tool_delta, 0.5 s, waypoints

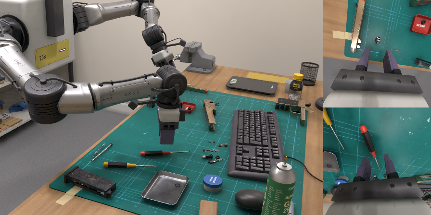R 37 495 972, -2 100 5, -8 -5 100, 36. L 62 467 1503, 47 86 -17, -34 0 -94, 36. Base. Camera 554, 2 38 92, 100 -5 0

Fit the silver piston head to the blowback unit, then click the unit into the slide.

R526549467455512598500 L500500500
